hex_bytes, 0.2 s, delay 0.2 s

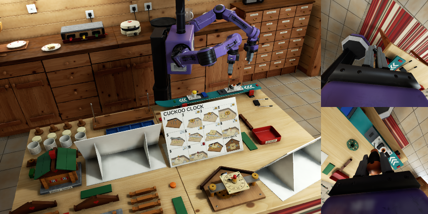R 412 849 1618, -3 100 2, 30 -1 96, 33. L 618 909 1888, 0 100 0, 57 0 -82, 12. Base. Camera 1078, -4 57 82, 100 6 0

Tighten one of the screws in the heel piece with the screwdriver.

7F97F08037E17EDD3BFEE800800800800800800FFF800800800
